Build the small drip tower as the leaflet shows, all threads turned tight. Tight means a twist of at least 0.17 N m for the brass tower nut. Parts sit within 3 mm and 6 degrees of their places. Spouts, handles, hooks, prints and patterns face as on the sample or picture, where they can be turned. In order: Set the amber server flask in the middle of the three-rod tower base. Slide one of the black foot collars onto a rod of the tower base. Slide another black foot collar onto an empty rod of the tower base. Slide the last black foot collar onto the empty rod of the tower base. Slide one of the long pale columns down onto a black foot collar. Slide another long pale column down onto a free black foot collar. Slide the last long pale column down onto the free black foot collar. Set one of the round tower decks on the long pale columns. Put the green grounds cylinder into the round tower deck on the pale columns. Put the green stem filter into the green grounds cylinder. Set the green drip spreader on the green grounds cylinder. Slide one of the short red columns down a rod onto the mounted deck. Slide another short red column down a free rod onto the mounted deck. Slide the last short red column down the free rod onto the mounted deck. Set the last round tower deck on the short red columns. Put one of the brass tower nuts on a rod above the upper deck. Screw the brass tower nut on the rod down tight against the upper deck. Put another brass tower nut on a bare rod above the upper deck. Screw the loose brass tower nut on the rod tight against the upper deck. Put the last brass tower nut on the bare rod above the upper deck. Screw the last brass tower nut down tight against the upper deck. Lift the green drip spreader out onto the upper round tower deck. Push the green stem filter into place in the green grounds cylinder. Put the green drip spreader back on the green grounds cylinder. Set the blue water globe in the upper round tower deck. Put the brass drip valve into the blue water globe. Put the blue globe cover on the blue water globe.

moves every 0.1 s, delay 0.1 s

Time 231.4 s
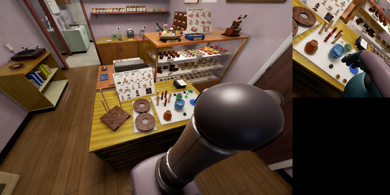C545 R596615335500600500470500595096t515488623i521606624m504606625r487607622l472604602e535533272

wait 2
Ri501500500r500489501l500498501
Ri502500500m501500500r500458494l502476507
Rm502500500r502436467l506446496
Rm502500500r503448447l507438468
Ri501500500r502475456l504461454
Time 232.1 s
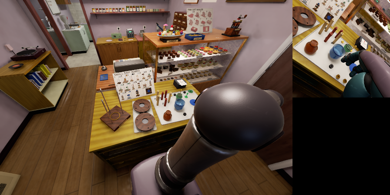C545 R596615335500600500470500595096t515488623i523605624m505606625r488564615l474579609e535533272

Rr501496478l502488462
hold
Rt500501500i500499500m500499500r500501495l501500494
R496502503t500512501i500485501m500488500
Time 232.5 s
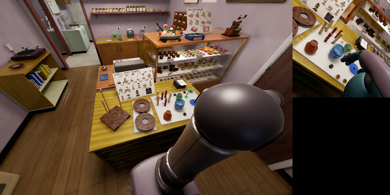C545 R596615335500600500470500595096t515488623i524605624m506606625r490539571l479539562e535533272

R491506508500499500500i500485501
R483513516500498500500t500515501i500487500m500488500
R476519524500497500500t500512500i500496500m500488500
R469524530500496500500t500507500i500495500m500490500
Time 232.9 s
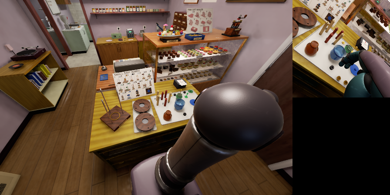C545 R593617337500600500469500595077t515500624i524590625m506594625r490540567l479539560e535533272

R464528535500496500500t500505500i500495500m500495500
R462531537500496500500t500505500i500497500m500499500r500500499
R461533538501496500500t501519499i500492500m500493499r500500497l500501498
R461533537501496500500t500507500i500496500m500495499r500500499l500500499
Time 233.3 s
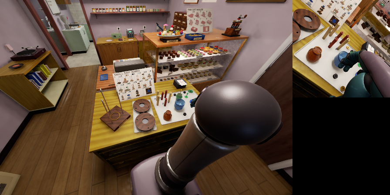C545 R582626348500600499465501594062t515509624i523585625m506586625r490540566l479539560e536533274

R461532537501496500500t500496500i500501500m501500500l500500501
R461532537500495500500i500504500r500500501
R460533537500495500500m500503501r500500501l500500501
R462535535500494500500
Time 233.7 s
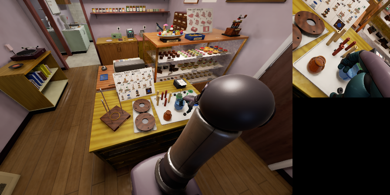C545 R569637361500600500460500592057t515512624i524584625m507583625r490540566l479539560e541534280

R463537534501493500500
R468538530501492500500
R473537525501492500500
R481533518501493500500
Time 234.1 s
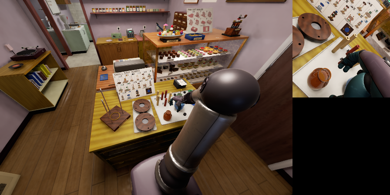C545 R555652374500600499452501588060t515509624i524584625m506584626r490540566l478539560e550539295

R487527511501494500500
R493518506
R497509502
hold
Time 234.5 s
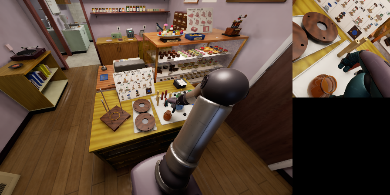C545 R551660378500600500446500584060t515509624i524584625m506584626r490540566l478539560e554543300

hold
hold
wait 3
R500498498
hold
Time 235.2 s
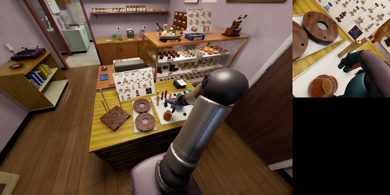C545 R551661378500600500446500584060t515509624i524584625m506584626r490540566l478539560e554543301

hold
hold
R500500499
R500504499
R500509499
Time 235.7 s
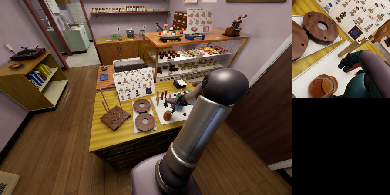C545 R551661378500600500446500584060t515509624i524584625m506584626r490540566l478539560e554543301

R500516499
R500520499
R500521499
R500520499
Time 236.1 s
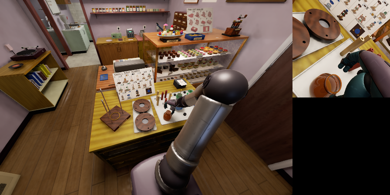C545 R551666378500600500446500584060t515509624i524584625m506584626r490540566l478539560e557545303

R499516499
R500511499
R500506499
R500502499
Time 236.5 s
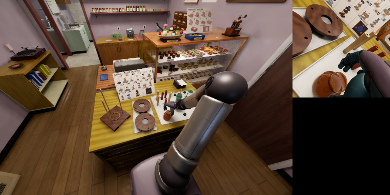C545 R550672378500600500446500584060t515509624i524584625m506584626r490540566l478539560e562548306

hold
Rt500506500i500495500m500495500
hold
Rt500506500i500495500m500495500
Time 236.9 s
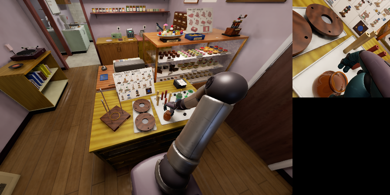C545 R550672378500600500446500584055t515512624i524582625m506582626r490540566l478539560e562548306

Rt500504500i500495500m500494500
Rt500504500i500495500m500494500
Ri500495500m500494500
Rt500504500i500495500m500499500
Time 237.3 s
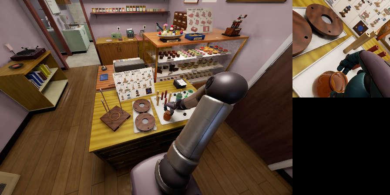C545 R550672378500600500446500584043t515517624i523576625m506576626r490540566l478539560e562548306

Rt500504500i500495500
Rt500499500i500495500
Rt500501500i500499500m500498499
Rt500509498i500496499m500494498r500500499l500500499
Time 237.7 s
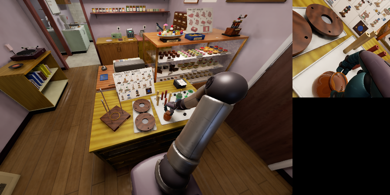C545 R550672378500600500446500584041t515518625i524572626m506575626r490540566l478539560e562548306

Rt501518496i499493498m500491497r500500497l501500497
R500498499t502520496i499492498m500491498
R500494499i499491498m500490498r500500497l501501497
R499488499t501519496r500500497l501501497
R496478498499501501500i499490498m500489497
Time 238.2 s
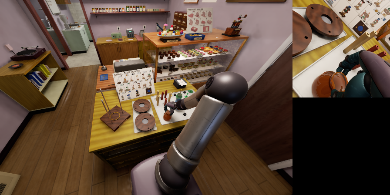C545 R550672378500600500446500584037t516520624i524571625m506574625r490540563l479539557e561548306

R491469497498501502500t501520496r500500497l500500498
R483461494498502503500t501521495r500500497l500500498
R475456491498502504500l500500498
R466454487498502504500r500501497l500501498
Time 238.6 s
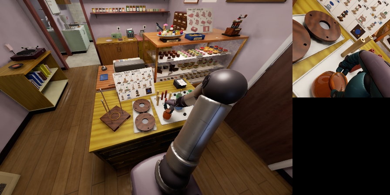C545 R548663378498600499447500585037t516520624i524571625m506573625r490540560l479540554e555543302

R459454485498502504500
R454456482498501503500
R450459480r500501499l500501499
R449462479499499502500
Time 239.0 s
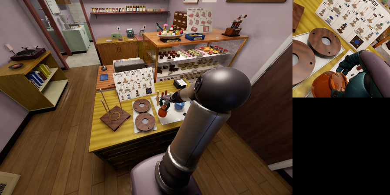C545 R535648373494600497449500586037t516520624i524571625m506573625r490541557l478541552e542537290

R447464478
R446465479499498501500r499501499
R445466480500497500500
R443468482500497500500
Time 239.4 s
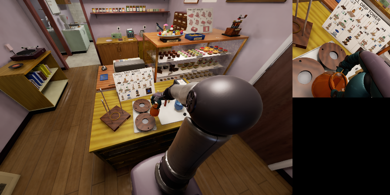C545 R517635366492600496449500586037t516520624i524571625m506573625r490542556l478542551e533533275

R442470483500497500500
R441471486500497499500
R440473489501497499500
R439474493501497499500
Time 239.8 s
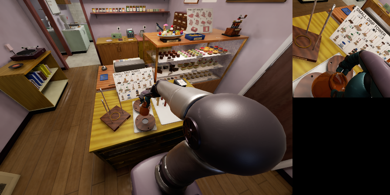C545 R498625361494600495445500584037t516520624i524571625m506573625r490542556l478542551e529533264

R438476497502497499500
R437477502501498498500
R437480506501498498500
R436483511501499499500
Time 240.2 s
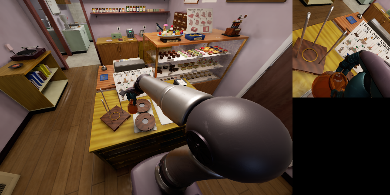C545 R474616360497600497442501582037t516520624i524571625m506573625r490542556l478542551e530533268

R437487516502500499500
R438490521
R441495525502501499500
R446501527501502499500
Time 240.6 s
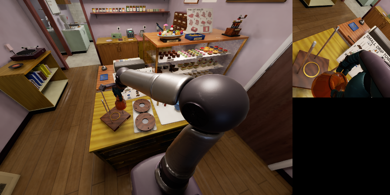C545 R455612364498600498442501581037t516520624i524571625m506573625r490542556l478542551e530534281

R451506527501502499500
R460513524501503499500
R469518520501503500500e477516535
R480526515501503500500
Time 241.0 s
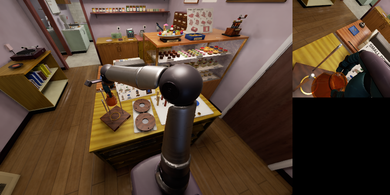C545 R438614373500600499443501582037t516520624i524571625m506573625r490542556l478542551e522539298

R488533510
R494541505
R498548501501501500500
R500551500
